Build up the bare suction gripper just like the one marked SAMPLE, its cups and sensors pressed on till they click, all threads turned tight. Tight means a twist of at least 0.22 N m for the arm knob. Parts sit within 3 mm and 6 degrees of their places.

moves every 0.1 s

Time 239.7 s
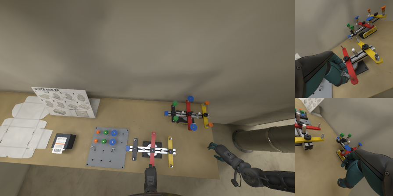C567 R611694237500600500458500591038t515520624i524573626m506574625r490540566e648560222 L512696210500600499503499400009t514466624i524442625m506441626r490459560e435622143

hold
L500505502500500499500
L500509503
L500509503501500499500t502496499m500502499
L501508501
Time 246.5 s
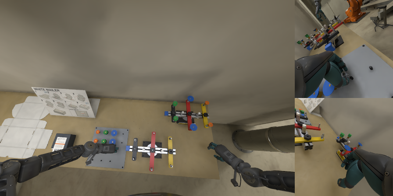C567 R611694237500600500458500591038t515520624i524573626m506574625r490540566e648561222 L437736240500600500400500497017t515470624i524437626m506440626r490460566e378609221

Lt500496500i500506500m500503500
Lt500496500
Lt500496500
Lt500498499i499502499m500502499
Lt500496498i499503498m500503498r500500498
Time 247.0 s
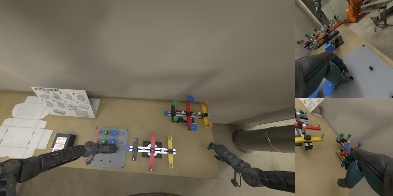C567 R611694237500600500458500591038t515520624i524573626m506574625r490540566e648561222 L437736240500600500400500497010t515467625i524441626m506442626r490460566e378609221

Lt500495498i499504499m500505498r500500497
Lm500504499e500502493
Lr500500498e499504487
Le499505486
Lr500499498e500505486
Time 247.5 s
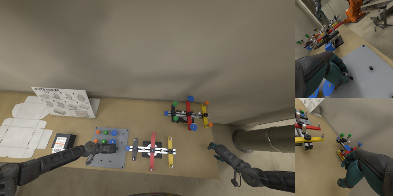C567 R611694237500600500458500591038t515520624i524573626m506574625r490540566e648561222 L437736240500600500400500497009t515467624i524443626m506443626r490460562e378610217

Le501505486
Le501505485
Le501506485
Le502506485
L502495500500499500500e500501487
